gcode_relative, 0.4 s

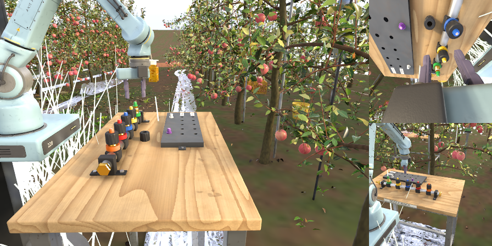R 502 -3 1011, 0 0 -100, -93 -36 0, 43. Camera 638 -800 1155, 1 95 -30, 100 -1 0

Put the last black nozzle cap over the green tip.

G91 G1 X5.4 Y-4.3 Z-44.8 A-0.1 B0.2 C37.1 S43.0
